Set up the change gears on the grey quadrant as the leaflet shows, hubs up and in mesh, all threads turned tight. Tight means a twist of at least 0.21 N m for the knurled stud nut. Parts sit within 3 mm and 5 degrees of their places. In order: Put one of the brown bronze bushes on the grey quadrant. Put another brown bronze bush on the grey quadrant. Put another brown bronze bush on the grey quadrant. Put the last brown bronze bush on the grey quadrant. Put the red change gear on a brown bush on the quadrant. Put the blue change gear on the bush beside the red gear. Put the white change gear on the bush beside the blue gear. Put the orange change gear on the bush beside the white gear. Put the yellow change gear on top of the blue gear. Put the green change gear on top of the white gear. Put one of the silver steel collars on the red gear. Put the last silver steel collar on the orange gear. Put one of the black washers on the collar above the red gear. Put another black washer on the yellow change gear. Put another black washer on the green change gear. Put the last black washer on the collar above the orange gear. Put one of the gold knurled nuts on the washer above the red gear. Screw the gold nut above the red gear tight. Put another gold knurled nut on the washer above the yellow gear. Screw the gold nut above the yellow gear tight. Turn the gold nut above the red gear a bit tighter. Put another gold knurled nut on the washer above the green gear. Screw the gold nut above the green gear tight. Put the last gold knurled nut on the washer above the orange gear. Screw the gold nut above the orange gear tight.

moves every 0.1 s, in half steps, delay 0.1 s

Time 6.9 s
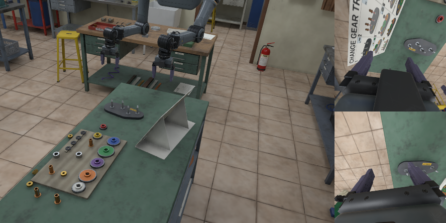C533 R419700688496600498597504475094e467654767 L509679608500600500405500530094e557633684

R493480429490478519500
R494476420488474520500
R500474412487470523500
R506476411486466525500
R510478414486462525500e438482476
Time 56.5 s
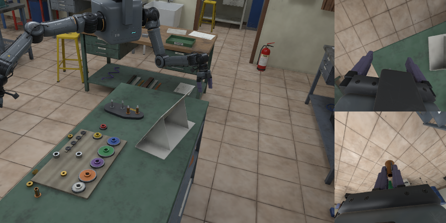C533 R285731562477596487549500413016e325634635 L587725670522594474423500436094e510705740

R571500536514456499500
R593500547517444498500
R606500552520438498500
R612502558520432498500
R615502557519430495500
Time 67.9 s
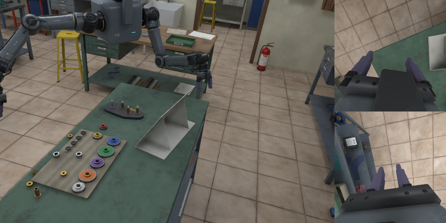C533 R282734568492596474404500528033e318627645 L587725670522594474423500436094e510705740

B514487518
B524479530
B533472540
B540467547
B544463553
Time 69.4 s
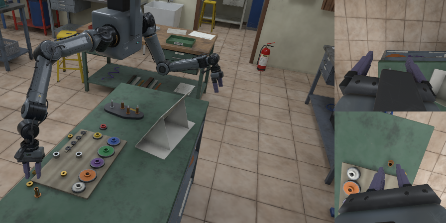C533 R374734460503596473401500487033e375627544 L611725676531594485456500410094e513705710

hold
hold
hold
hold
R498500501500498500500
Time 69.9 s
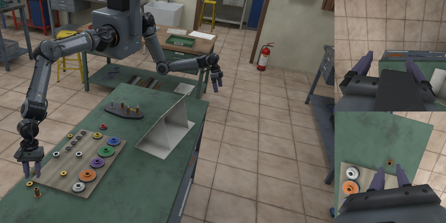C533 R373734461503596473401500487033e375626545 L611725677531594485456500410094e513705710

R498502504497486500500
R496504508495472496500
R492508513491456494500
R492518513486446495500
R500550500489460495500
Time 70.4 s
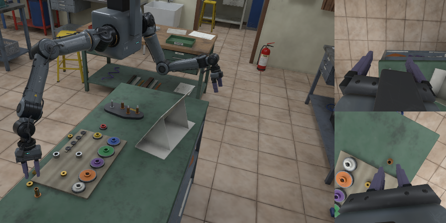C533 R372736463513594470408501462033e373625546 L611725677531594485456500410094e513705710

R510578480493480498500
R517572473
R514554475
R511538482498500501500
R514532495500498500466
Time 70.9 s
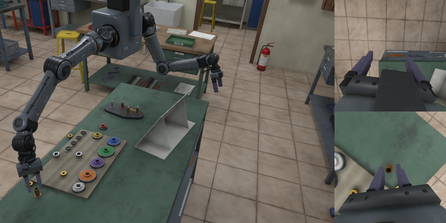C533 R374752458518593469414500448033e386641539 L611725677531594485456500410094e513705710

R505518496
R500508500
hold
R499500498
hold
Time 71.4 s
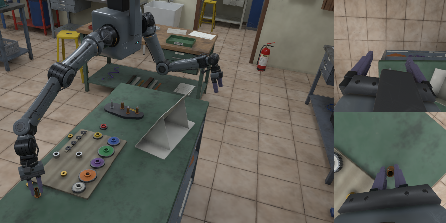C533 R376755457519593468414500448018e390649540 L611725677531594485456500410094e513705710

hold
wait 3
R498500501
hold
R498502501
hold
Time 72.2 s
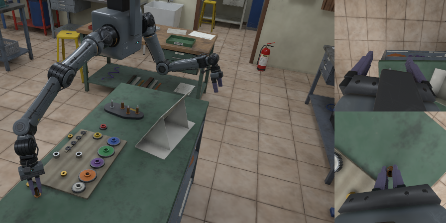C533 R375755458519593468414500448017e389650540 L611725677531594485456500410094e513705710

hold
R500500500 L500498500
R500488500e500486500 L500488500e500488500
R500472500e498470501 L500472500e500470500
R500456500e499454498 L500458500e500458500
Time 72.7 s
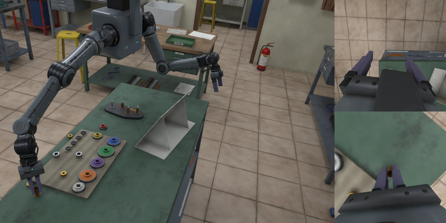C533 R375754458519593468414500448017e389649540 L611723677531594485456500410094e513704710

R500448500e498440497 L500450500e502456499
R502448499e498440497 L500448500e503458498
R500456500e499454498 L500458500e502460499
R501462502e500462500 L500464500e500462500
R501470502e501474502 L500470500e497462502
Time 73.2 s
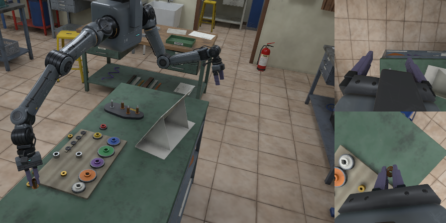C533 R375741458519593468414499448017e389634539 L611710677531594485456500410094e513693709

R502482499e501492504 L500482500e497472502
Re502500503
hold
hold
hold
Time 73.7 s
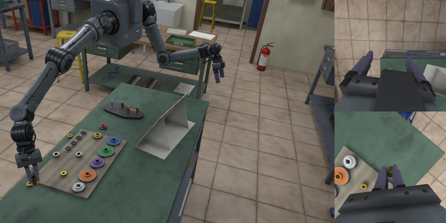C533 R375738458519593468414499448017e389631540 L611707677531594485456500410094e513687710

R500486497
R502478503500502500500
R501476504
R500478510500502500500
R509484523502502499500
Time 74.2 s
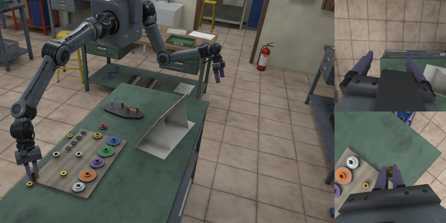C533 R375733458518593468414499449017e387623539 L611707677531594485456500410094e513687710

R530492548503502498500
R545494564
R555492579
R563494593501502502500
R567498602500504500500
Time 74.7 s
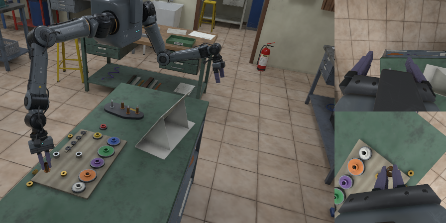C533 R386731475518593468413500451017e370611548 L611707677531594485456500410094e513687710

R570500605502504499500
R569502604e471482528
R569500604502502499500e478494521
R567500605500504500500e486492515
R565502606500504500500e493494508
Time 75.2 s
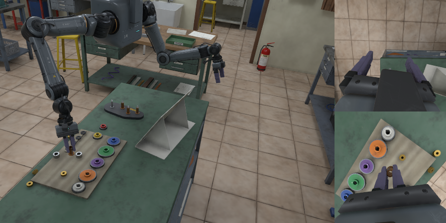C533 R405730504517593468411500454017e361604556 L611707677531594485456500410094e513687710

R562502608e498498501
R559500608502504499500e504502495
R558500609e507512492
R556500610500502500500
R553500613500504500500e538516464
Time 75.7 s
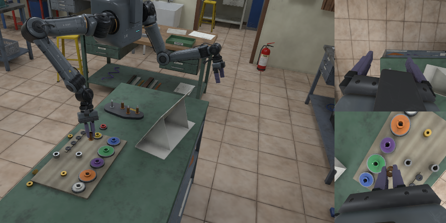C533 R422731534516593467410500456017e361605556 L611707677531594485456500410094e513687710

R552500611e561518448
R553502613500502500500e570534444
R551502614500504500500e577552443
R550500615
R547500615502504499500
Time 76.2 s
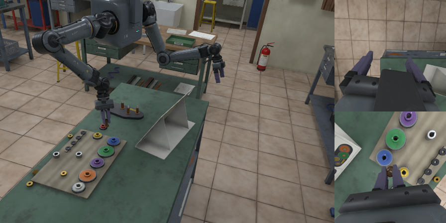C533 R436731565515593466409500460017e377613543 L611707677531594485456500410094e513687710

R546500613
R544502611500502500500
R543500612498504501500
R542500615
R545500616500502500500
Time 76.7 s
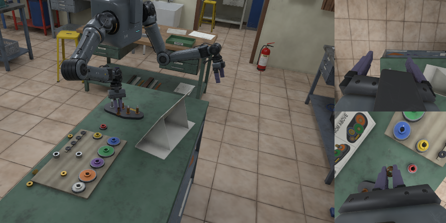C533 R448730597514593466407500463017e406641538 L611707677531594485456500410094e513687710

R545500616500502500500
R540500612500504500500
R537500604
R531500586
R524500567502502499500
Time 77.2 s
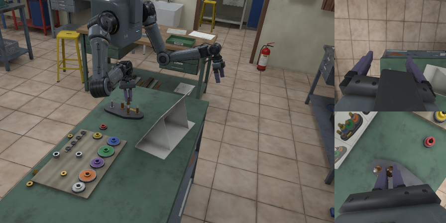C533 R460730627513593466406500465017e430672557 L611707677531594485456500410094e513687710

R518500549
R514500537
R510500527500500500500e503520528
R506500518e479522523
R502500509e472516516
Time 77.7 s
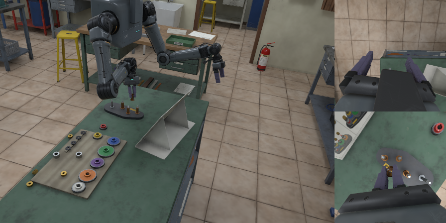C533 R464730639513593466406500466017e436681569 L611707677531594485456500410094e513687710

Re485506506
hold
hold
hold
B496499495
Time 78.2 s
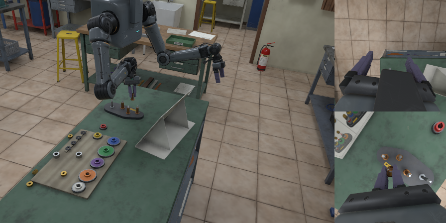C533 R464731640513593466406500466017e433684571 L611707677531594485456500410094e513687710

B484497483
B468493467
B456491454
B452490448
B455490451
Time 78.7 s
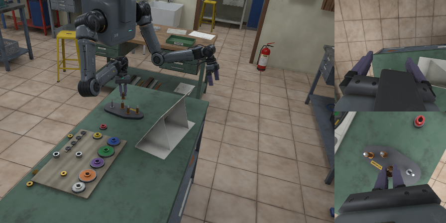C533 R444731641509593465403500477017e411684576 L595707662528594482446500416094e504687706

B464492462
L503498500 B479495478
hold
hold
hold
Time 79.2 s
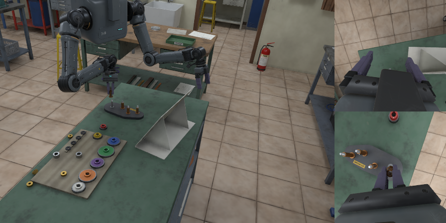C533 R428731644506593464401501486017e383683584 L580707650527594479438500422094e491687703

hold
hold
hold
hold
hold
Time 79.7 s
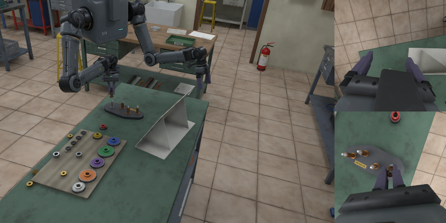C533 R429731644506593464401501486017e384684584 L581707650527594479438500421094e491687703

hold
R501502499
R500506497
R499508499499500501500
R499510499
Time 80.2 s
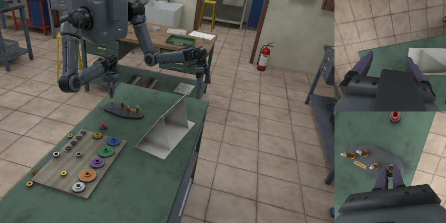C533 R429731644505593464401500486017e384683584 L580707650527594479438500421094e491687703

R500510500
R500510500
R500510500
R500512500
R500512500
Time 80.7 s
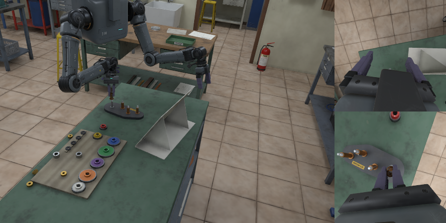C533 R429734644505593463401500486017e383684584 L580707650527594479438500421094e491687703

R500510500
R500510500
R500510500
R500512500
R500512500
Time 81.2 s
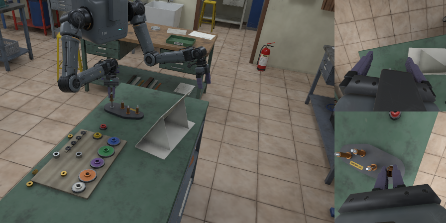C533 R429738644505593463401500486017e383684584 L580707650527594479438500421094e491687703

R499510501
R499510501
R499514501
R497518500
R499512499500500500500
